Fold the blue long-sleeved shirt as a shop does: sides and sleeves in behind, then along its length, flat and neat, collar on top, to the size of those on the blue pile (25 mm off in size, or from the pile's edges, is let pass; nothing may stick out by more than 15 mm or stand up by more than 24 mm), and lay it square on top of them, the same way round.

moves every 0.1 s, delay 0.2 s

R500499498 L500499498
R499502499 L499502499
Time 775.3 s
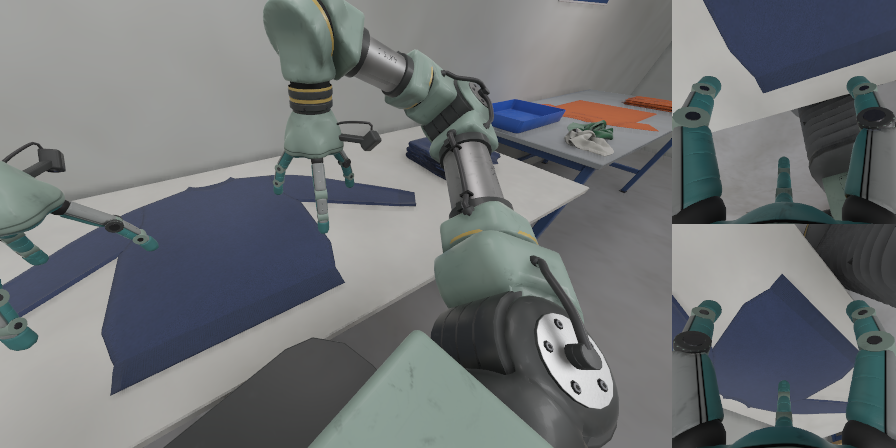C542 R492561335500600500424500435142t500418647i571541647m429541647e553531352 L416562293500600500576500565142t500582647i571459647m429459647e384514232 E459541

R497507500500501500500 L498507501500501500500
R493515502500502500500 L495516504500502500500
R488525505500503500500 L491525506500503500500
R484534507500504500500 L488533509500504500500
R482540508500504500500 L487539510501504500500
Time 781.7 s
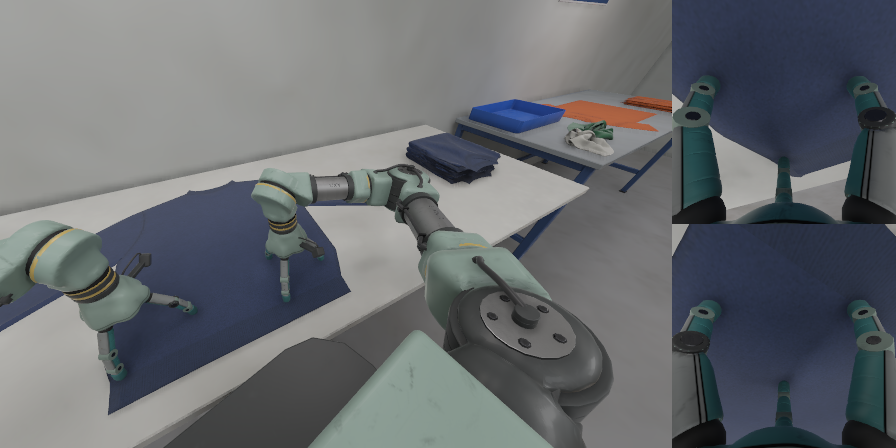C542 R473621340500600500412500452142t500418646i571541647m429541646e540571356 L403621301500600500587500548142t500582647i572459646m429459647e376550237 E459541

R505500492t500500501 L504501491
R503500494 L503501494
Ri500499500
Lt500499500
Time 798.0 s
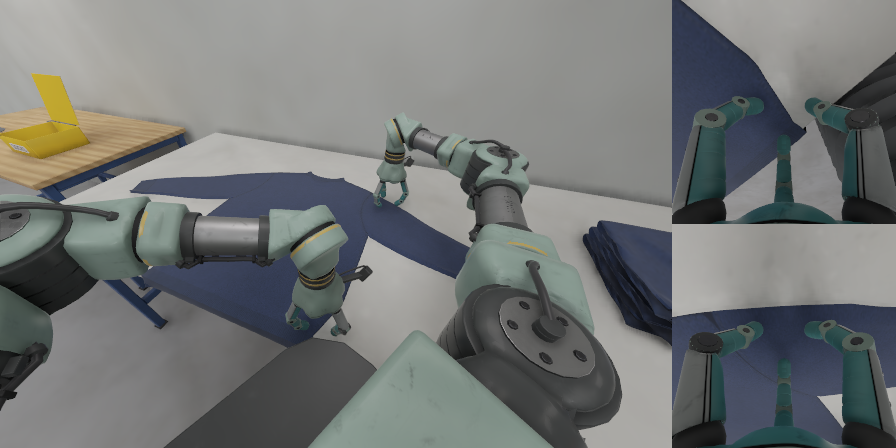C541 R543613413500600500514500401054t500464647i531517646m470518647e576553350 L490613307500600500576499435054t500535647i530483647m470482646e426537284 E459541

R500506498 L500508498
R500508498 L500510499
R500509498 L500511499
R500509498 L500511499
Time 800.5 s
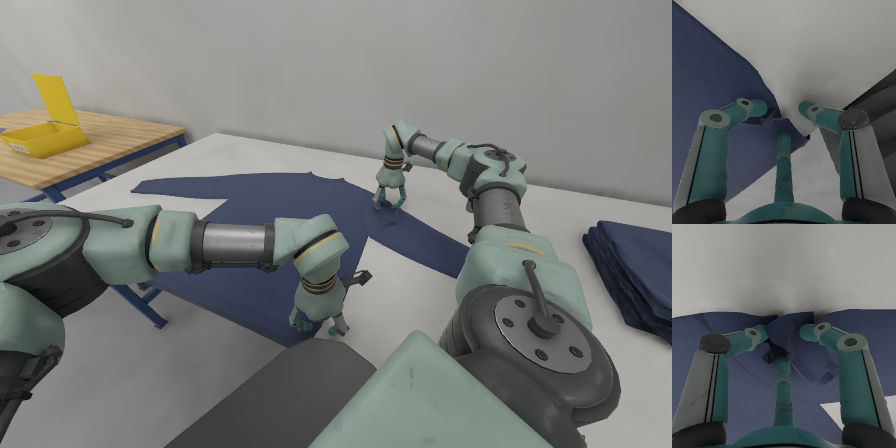C541 R543618412500600500514500401040t500473647i525514646m475514646e577556350 L492618307500600500576500435041t500527647i526485646m475485646e428541284 E459541

R500500497t500505500i497498500 L501501499t500495500i496503500m504502500
R500500497t500505500i497498501m503498501 L501501500t500495500i496502500m504502500
R500501497t500505500i497498501m503498501 Lt500495500i496502500m504503500
R500501497t500505500i496498500m504498500 Lt500495500i496502500
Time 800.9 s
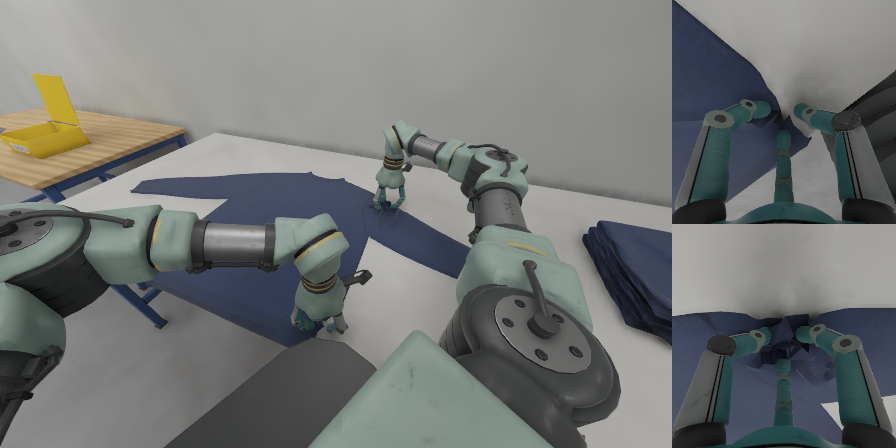C541 R543618412500600500514500401030t500479647i521512646m478512646e577556350 L492618307500600500576500435032t500521647i522487646m478487646e428541284 E459541

R500501497t500505500i495498500m505498500 L501501499t500495500i496503500m504503500
Rt500505500i496498500m505498500 L501501500t500495500i496503500
R500501497t500505500i496498500 Lt500495500i496503500m504502500
Rt500505500i496498500m504498500 L501501500t500495500i496503500m504502500
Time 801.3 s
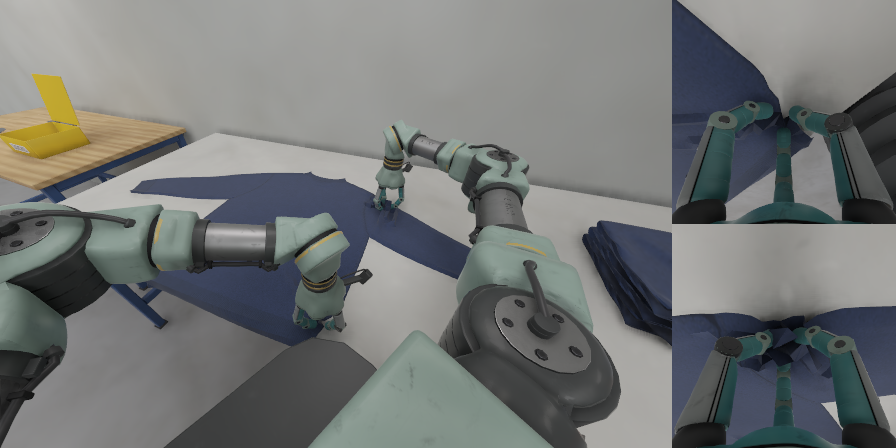C541 R543618411500600500514500401020t500485647i516509646m482510646e578556350 L492618308500600500576500435023t500515647i519489647m482489646e428541284 E459541

R500501497t500505500i496498500m504498500 Lt500495500i496503500m504502500
R500501497t500505500i496498500m504498500 Lt500495500i496503500m504503500
Rt500506500i496498500m504498500 L500501499t500495500i495503500m504503500
R500501498t500506499i496497500m505498500 Lt500495500i495503500m504503500
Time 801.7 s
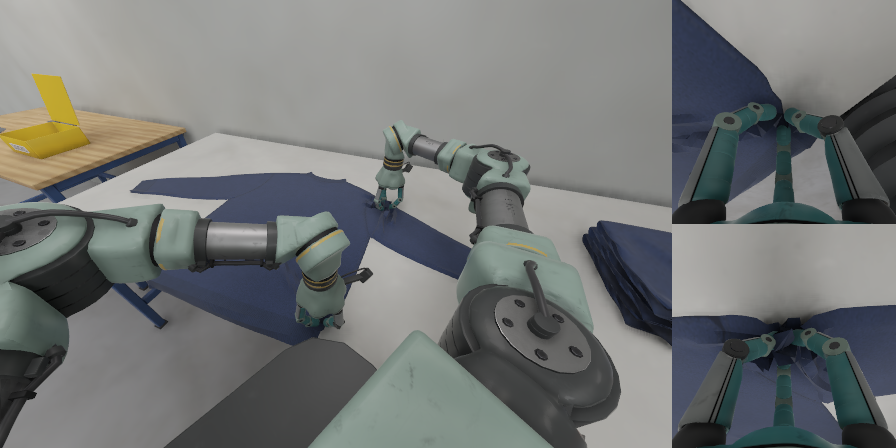C541 R543618411500600500514500401011t500490647i512507647m485508647e578556349 L492618308500600500576500435013t500509647i516491647m485491646e429541284 E459541

Rt500501499i495497500m505497500 Lt500494500i495503500m504503500
Ri499499499m506496499 Li495503500m505503500
Rt500509496i492495495m508495495 Li499500500m505503500
Rt500518491i481489488m518490488 L500502498i500500499m505503499
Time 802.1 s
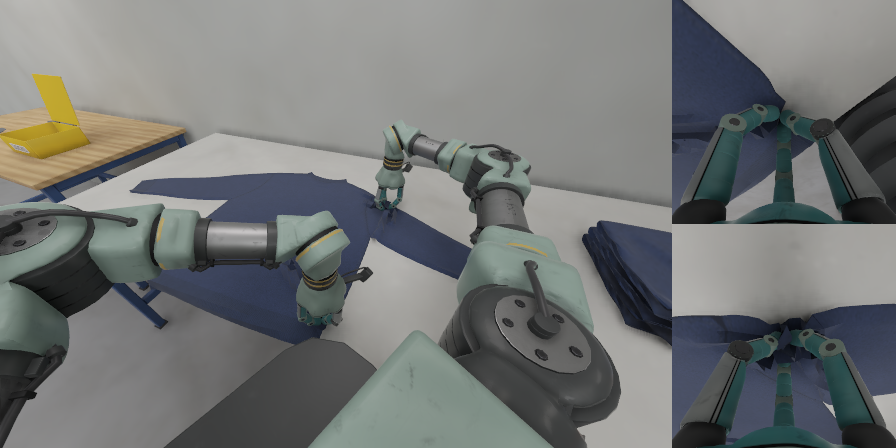C541 R543618411500600500514500401008t500491648i511507648m487508648e578556349 L492618309500600500576500435004t500503647i512493647m489494647e429541284 E459541

R500501499t500525485i472484479m527485479 Lm506504499
Rt500525484i471482477m528483478 Lm504502499
R500500498t500525484 Lt500490494i487507494m512507493
L500502498500501500500t500481488i477513486m521513484
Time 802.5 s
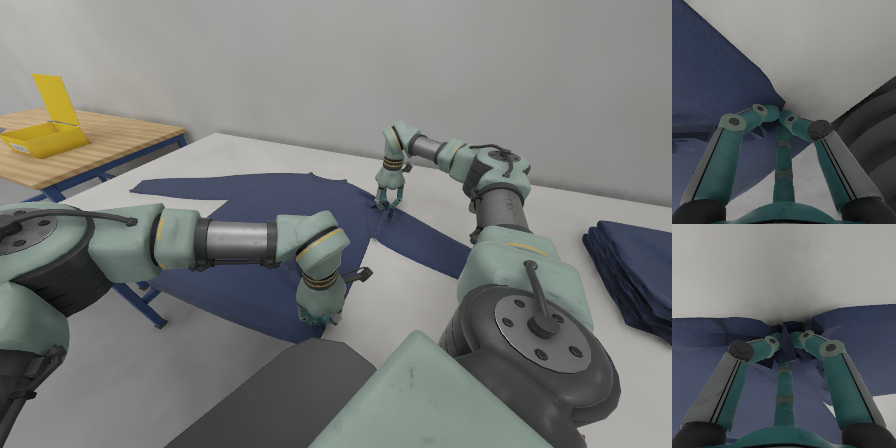C541 R543618411500600500514500401004t500494647i509508647m490508646e578556349 L492618309500600500576500435002t500502648i513493647m492495648e429541284 E459541

Lt500475482i471517478m529517475
Li475515480m528518476
hold
L500501498500500500500
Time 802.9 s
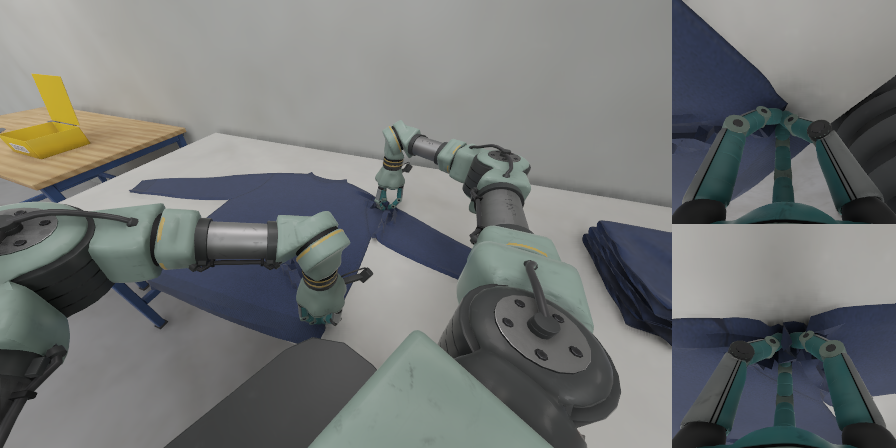C541 R543618411500600500514500401004t500494647i509508647m490508646e578556349 L492618308500600500576500434000t500501647i508495645m494494646e429541284 E459541

R499498499 L499499498
R498495500 L498497499
R496491500 L497494500
R494488501 L495491500
R493485501 L495488500
R493485501 L494487500
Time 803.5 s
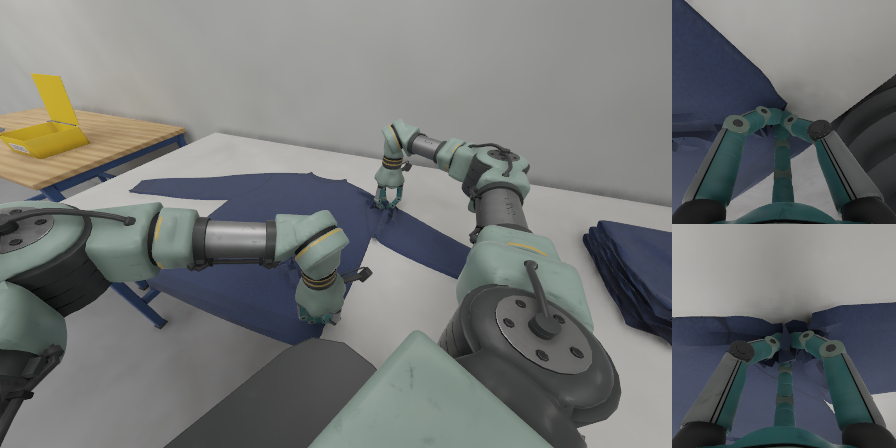C541 R541616411500600500514500401004t500494647i509508647m490508646e577554350 L491616309500600500575500434000t500501647i508495645m494494646e427540284 E459541

R493485501 L495487500
R493486501 L495488500
R494487501 L496490500
R495489501 L496491500t500480484
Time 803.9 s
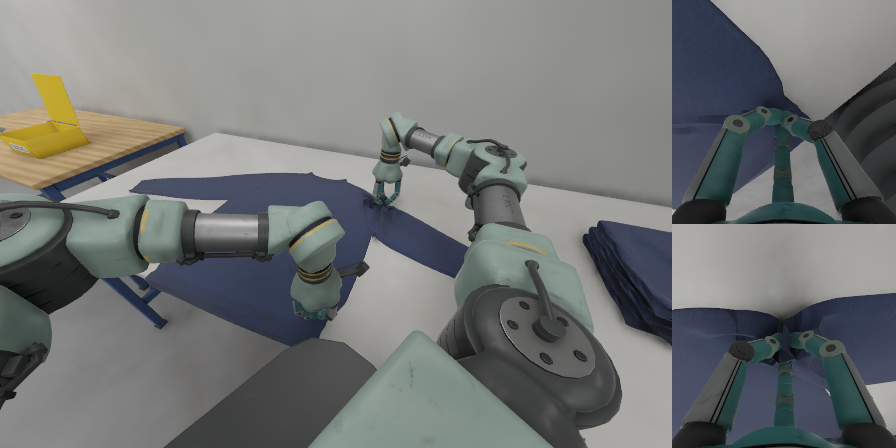C541 R539611412500600500514500401004t500494647i509508647m490508646e575553351 L489612310500600500575500434000t500501647i508495645m494493646e426537284 E459541

R497492500
hold
Lt500485489i482510487m520514484
Lt500492494i490505494m512509491
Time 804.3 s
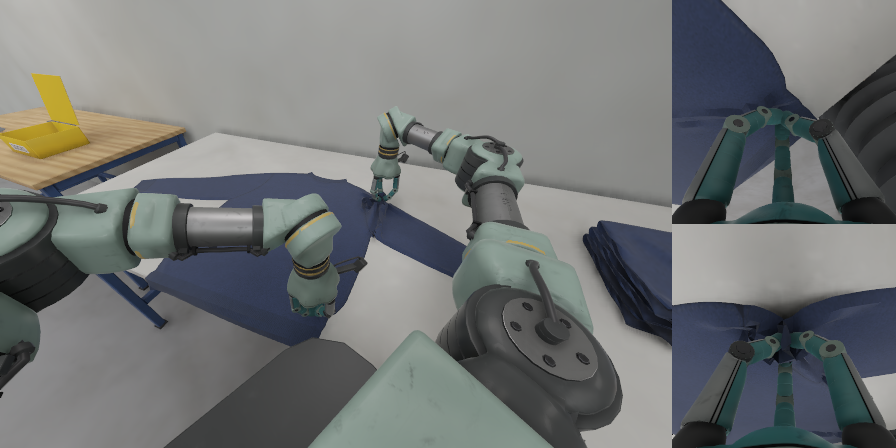C541 R537609413500600500514500401004t500494647i509508647m490508646e573551351 L488610310500600500575500434000t500502646i508496645m494494646e425535283 E459541

Lt500498498i498500499m504504497
Lt500500498i501498500m502501498
L500499499500501500500t500502499i502497500m500499499
L500499499500502500500t500515501i511492502m490493501
L499499499500505500500t500527501i520487502m479487501
L499500499500508500500t500528501i521487502m476486501
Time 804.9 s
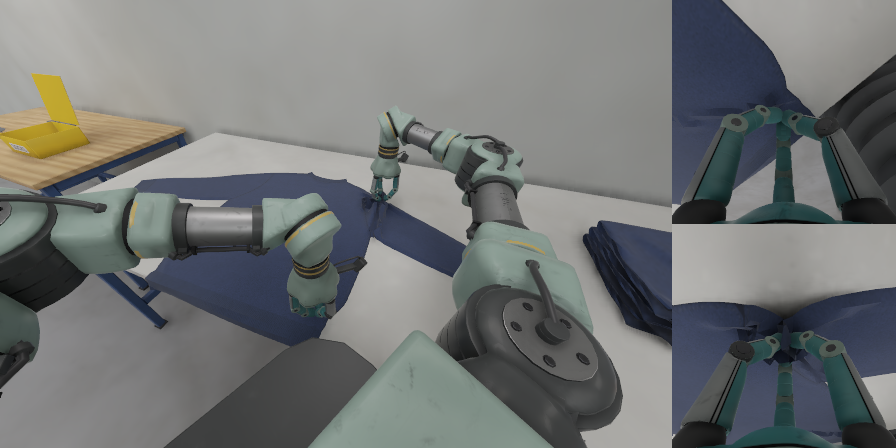C541 R537608413500600500514500401004t500494647i509508647m490508646e573551351 L488610310500600500575500434001t500505646i510495645m492495646e425535283 E459541

L499500498500511500500t500520500i515491500m483491500
L499501498500514500500i507496500
L498501498500516500500
L498501499500517500500m499500500
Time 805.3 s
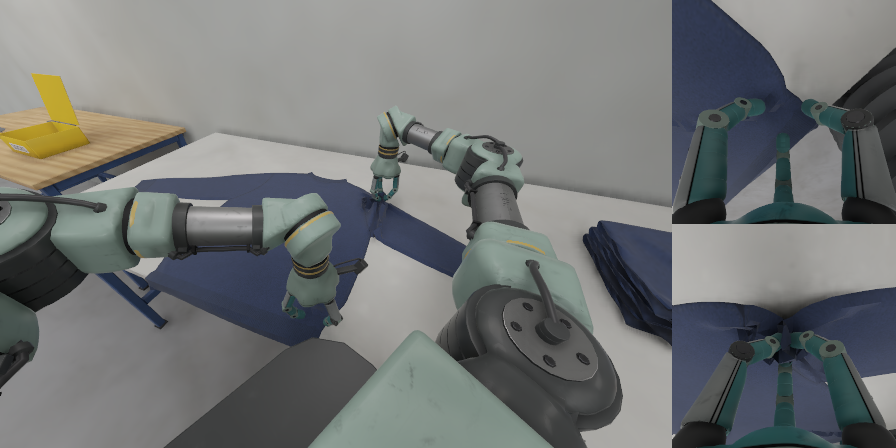C541 R537608413500600500514500401004t500494647i509508647m490508646e573551351 L488610310500600500570500429053t500534647i530482647m471482647e425535283 E459541

L498501499500517500500
L498501499501517500500i500501500
L498501499501517500500t500499500m501501500
L498501499500516500500
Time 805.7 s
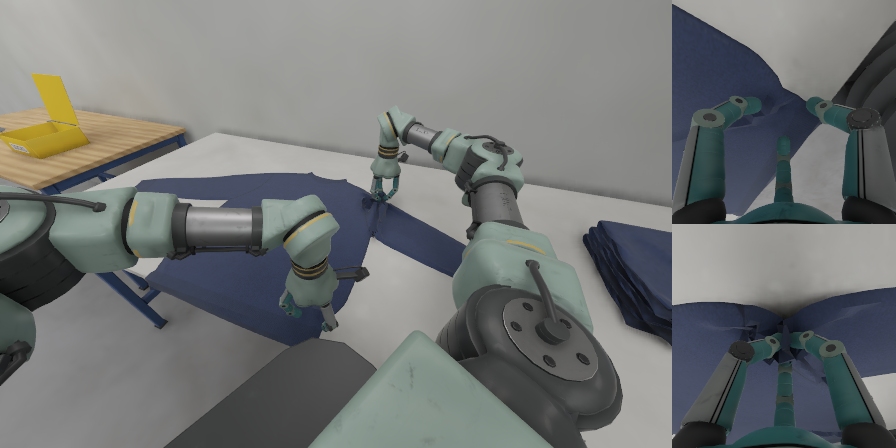C541 R537608413500600500514500401004t500494647i509508647m490508646e573551351 L487611310500600500556500417059t500538647i532481647m468481647e425534283 E459541

L498501499500516500500
L499501499500517500500
L499501498500517500500
L499501498500517500500
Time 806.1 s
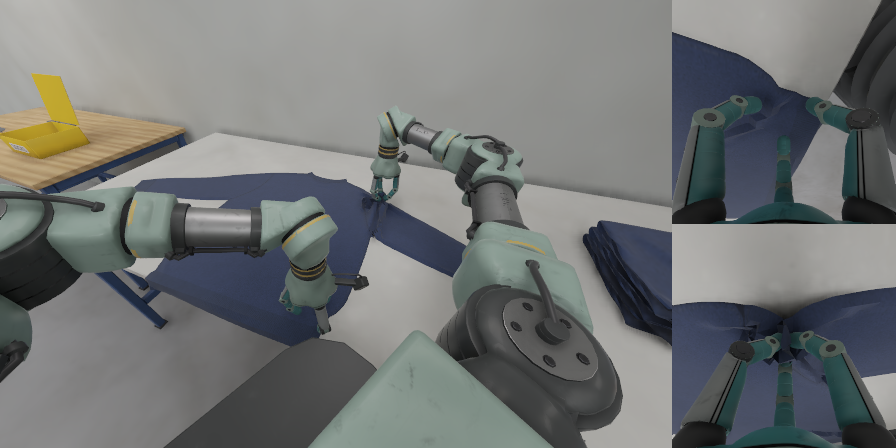C541 R537608413500600500514500401004t500494647i509508647m490508646e573551351 L487612310500600500539500408058t500537647i532481647m469481647e425534282 E459541

L498501498500517500500
L498501499500517500500
L498501499500516500500
L499501499500514500500
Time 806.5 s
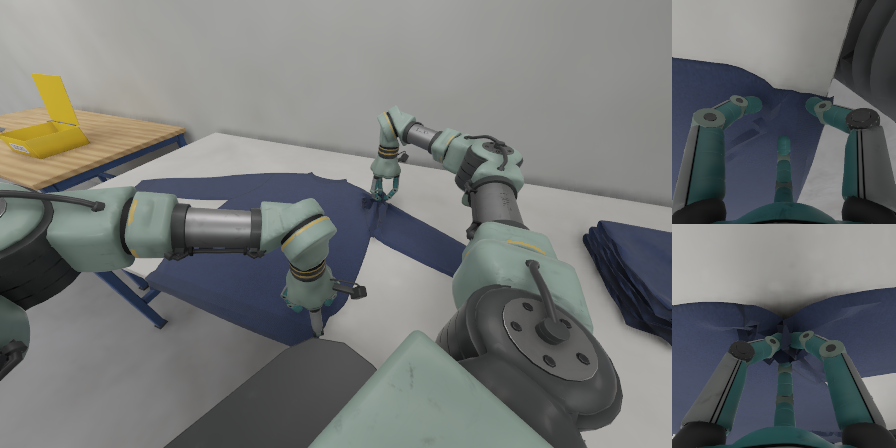C541 R537608413500600500514500401004t500494647i509508647m490508646e573551351 L486613310500600500520500402057t500537647i532482647m469482647e425533282 E459541

L499500499501512500500
L499500499501509500500
L499499498500506500500
hold
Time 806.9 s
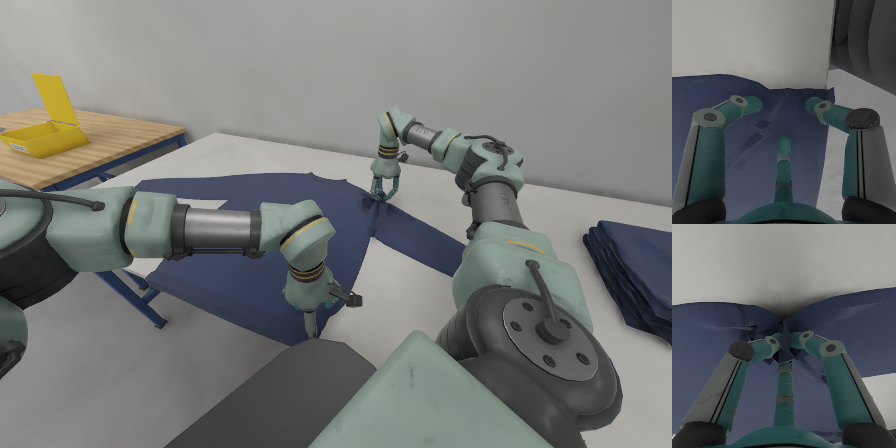C541 R537608413500600500514500401004t500494647i509508647m490508646e573551351 L486613310500600500504500400057t500537647i532482647m469482647e425533282 E459541

hold
L500499499
hold
hold
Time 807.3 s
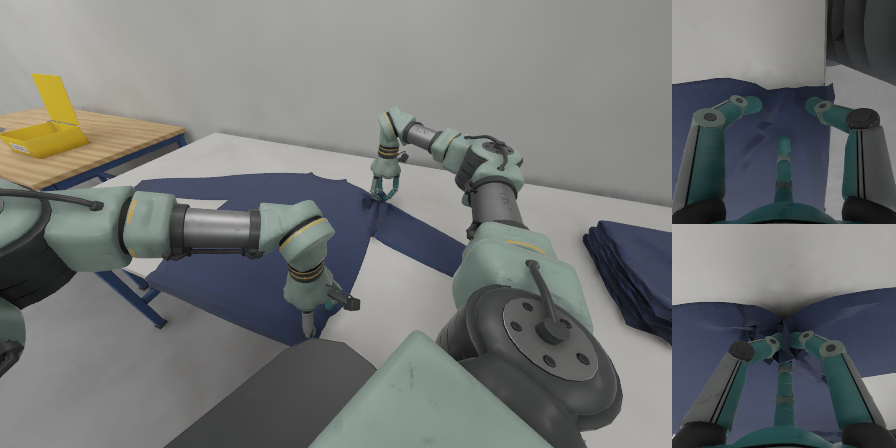C541 R537608413500600500514500401004t500494647i509508647m490508646e573551351 L486613310500600500498500400057t500537647i532482647m469482647e425533282 E459541

L500500498
L500502498
L500505498
L500507499
L500508499
L500509499
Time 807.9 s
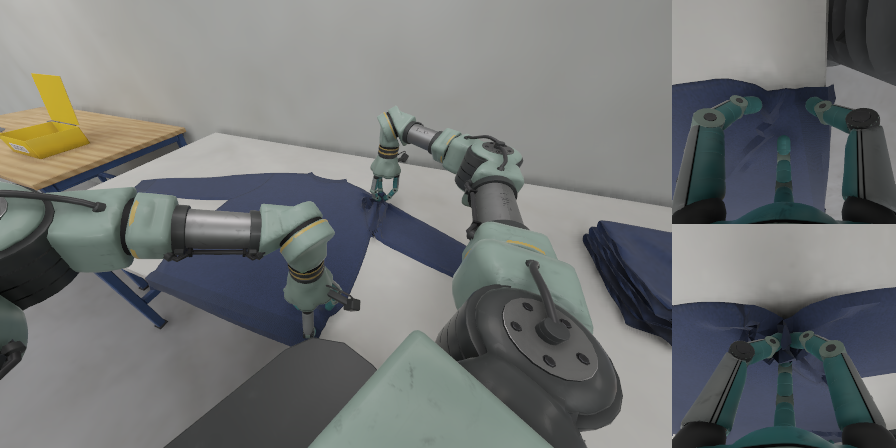C541 R537608413500600500514500401004t500494647i509508647m490508646e573551351 L486614310500600500498500400057t500537647i532482647m469482647e425533282 E459541

L500508499
L500507498
hold
L500503498i499499500
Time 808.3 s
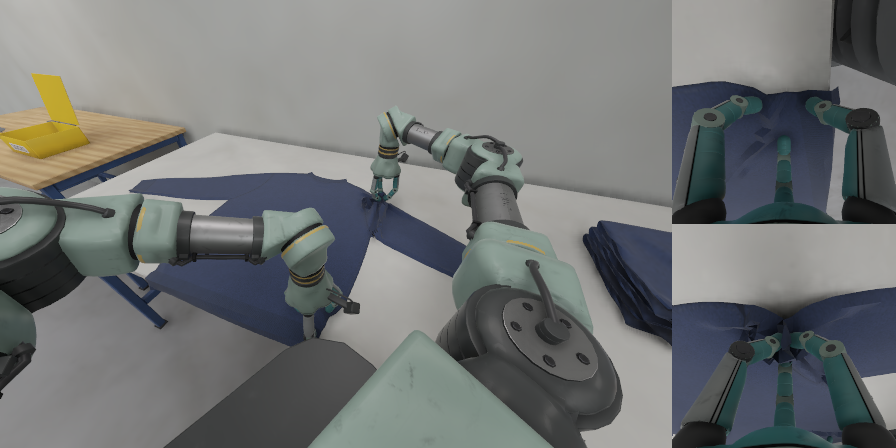C541 R537608413500600500514500401004t500494647i509508647m490508646e573551351 L486617311500600500498500400057t500537647i532482647m468482647e425535283 E459541

L500502498
hold
hold
L499501498500500500500
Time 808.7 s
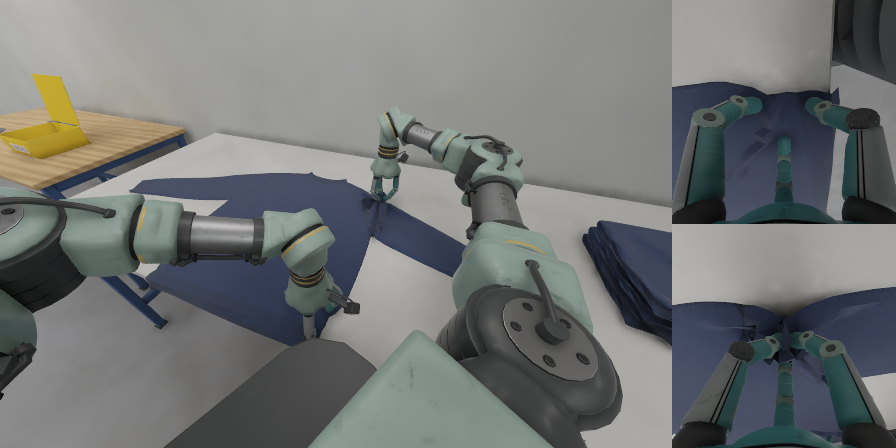C541 R538610413500600500514500401004t500494647i509508647m490508646e574552351 L487618310500600500499500400057t500536647i532482646m468482646e426536282 E459541

R500498498
hold
Lm500499500
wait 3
Li500500501
Lm500499501
hold
hold
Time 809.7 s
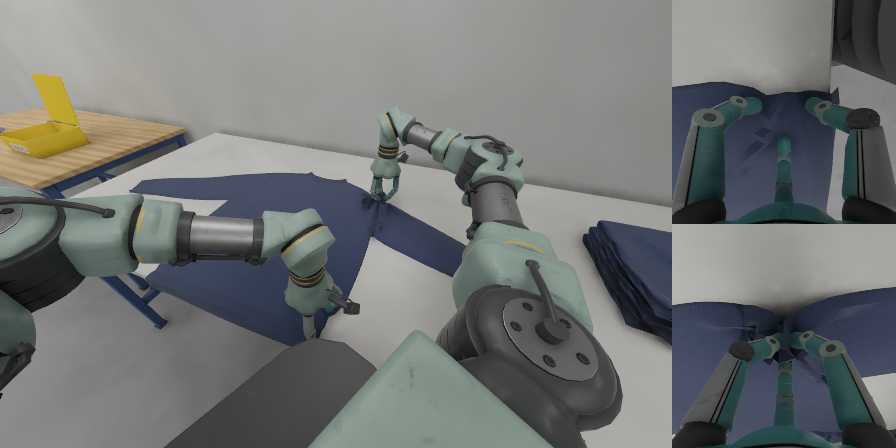C541 R538610412500600500514500401004t500494647i509508647m490508646e574552351 L487618310500600500499500400057t500536647i531482647m468482646e426536282 E459541

L500502498t500500499
hold
Lt500495500i495503500m505502500
Lt500496501
L500501499m505503500
Lt500495500i495503500m504503500
Lt500494500m504503500
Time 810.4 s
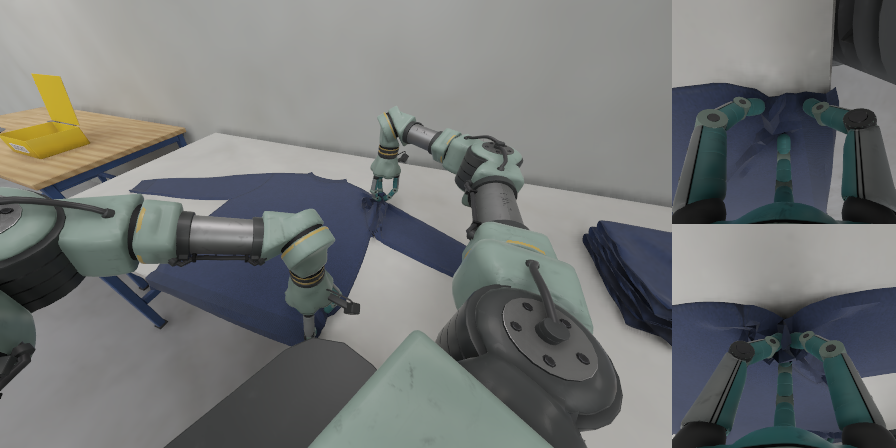C541 R538610412500600500514500401004t500494647i509508646m490508646e574552351 L487618310500600501499501400050t500533647i528483647m471483647e426536282 E459541

Li495503500m504503500
Lt500495500i496503500m504502500
Lt500495500i496503500m504502500
Lt500495500i496503500m505502500
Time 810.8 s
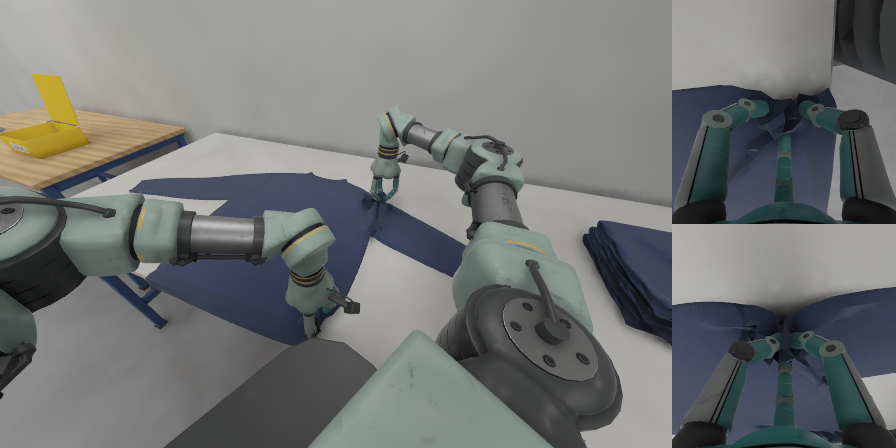C541 R538610412500600500514500401004t500494647i509508646m490508646e574552351 L487618310500600500499500400040t500527647i524486647m475486647e426536282 E459541

Lt500495500i496503500m504502500
Lt500495500i496503500m504503500
Lt500495500i495503500m504503500
Lt500495500i495503500m505503500
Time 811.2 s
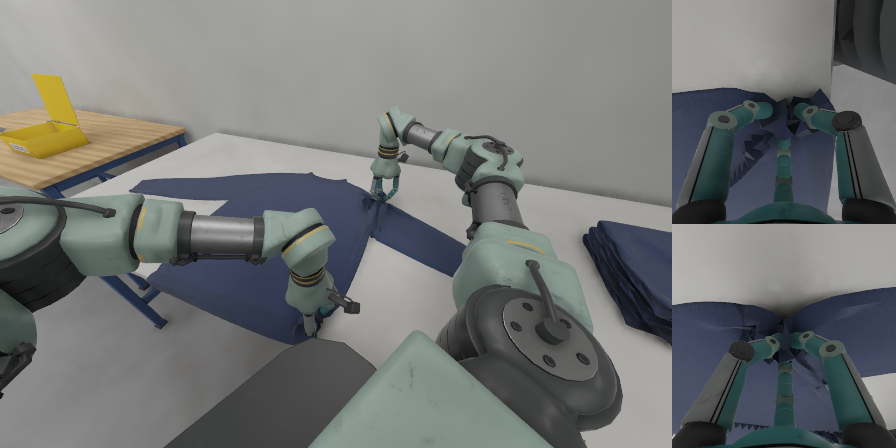C541 R538610412500600500514500401004t500494647i509508646m490508646e574552351 L487618310500600500499500400030t500521647i520488647m478487647e426536282 E459541

L499502497t500495500i495503500
Lt500495500i495503500m505503500
L499501497t500495500i495503500m505503500
Lt500495500i495503500m505503500
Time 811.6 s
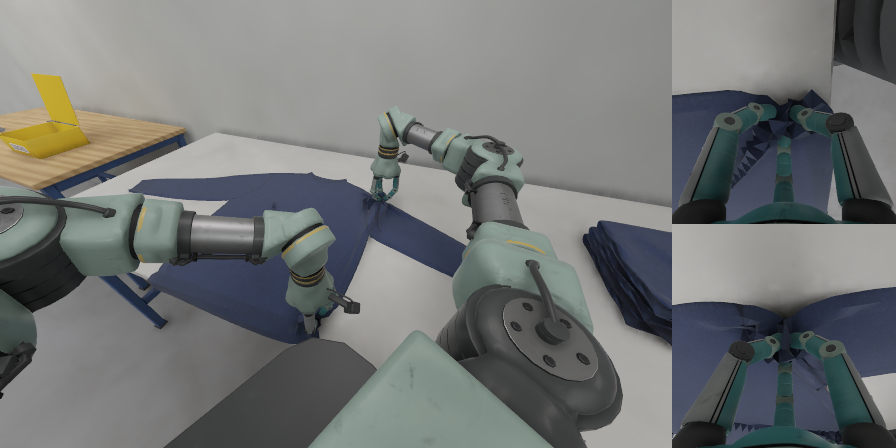C541 R538610412500600500514500401004t500494647i509508646m490508646e574552351 L487618310500600501499501400020t500515647i515491647m482490647e426536282 E459541

Lt500494500i495504500m505503500
Lt500494499i494504499m506504499
Lt500494499i498502499m502501499
Lt500493499
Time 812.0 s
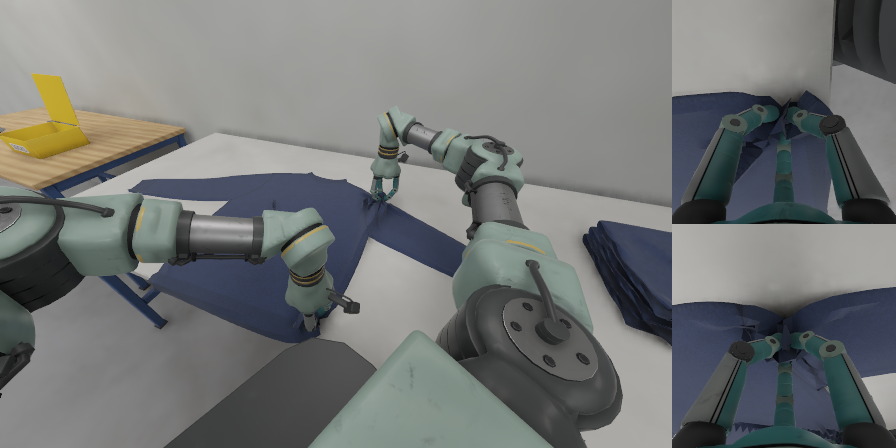C541 R538610412500600500514500401004t500494647i509508646m490508646e574552351 L487618310500600501499501400012t500510647i512492648m485491648e426536282 E459541

hold
Lt500494499
L500501498t500494496i491507495m509506495
Lt500485491i480514487m520512488
Lt500478485i471519478m529517480
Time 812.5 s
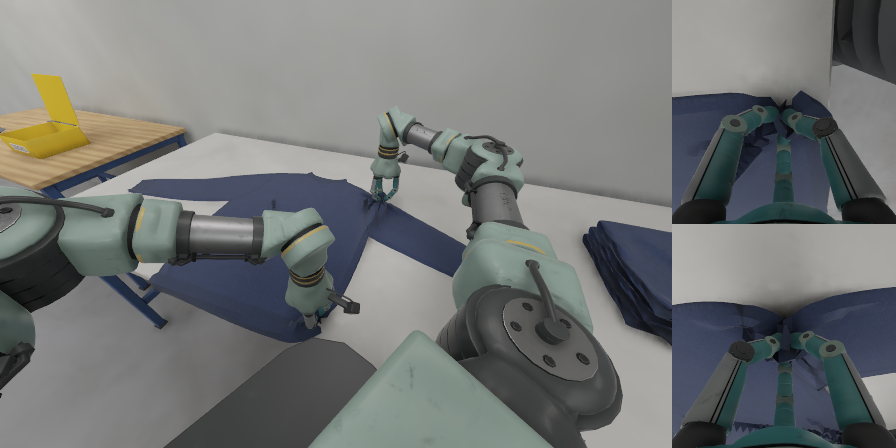C541 R538610412500600500514500401004t500494647i509508646m490508646e574552351 L487618310500600500498500400009t500505647i512491648m485491647e426536282 E459541

Lt500477484i471519477m529517479
L499502498
hold
L500501498
L500501499
hold
